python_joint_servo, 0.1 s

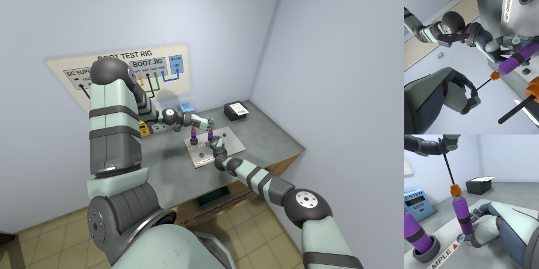R joints 81 -20 62 62 8 38 5, 513 314 43, 12 85 -51, 99 -13 1, 40, tips 13 13 104, 20 65 105, 5 66 105, -8 34 55. L joints 141 39 -31 109 -71 -10 -153, 517 315 179, 94 -11 -31, 13 99 2, 0, tips 15 -32 91, 16 -43 92, 5 -38 55, -9 -35 49. Torso joints 679. Base. Head 39 47. Camera 116 53 611, 52 42 -74, 63 -78 0
right.servo_j([1.420, -0.351, 1.081, 1.087, 0.133, 0.655, 0.095])
right.gripper.move(0.040)
right.move_thumb(0.013, 0.013, 0.104)
right.move_index(0.020, 0.065, 0.105)
right.move_middle(0.005, 0.066, 0.105)
right.move_ring(-0.008, 0.034, 0.055)
left.servo_j([2.463, 0.685, -0.539, 1.903, -1.239, -0.168, -2.678])
left.gripper.move(0.000)
left.move_thumb(0.015, -0.032, 0.091)
left.move_index(0.016, -0.043, 0.092)
left.move_middle(0.005, -0.038, 0.055)
left.move_ring(-0.009, -0.035, 0.049)
torso.move(0.679)
base.move(0.000, 0.000, 0.000)
head.move(0.680, 0.826)

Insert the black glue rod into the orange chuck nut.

right.gripper.move(0.041)
right.move_thumb(0.013, 0.013, 0.105)
left.servo_j([2.453, 0.689, -0.535, 1.902, -1.240, -0.166, -2.684])
left.move_thumb(0.015, -0.035, 0.090)
left.move_index(0.017, -0.038, 0.088)
left.move_ring(-0.009, -0.035, 0.050)
head.move(0.678, 0.827)
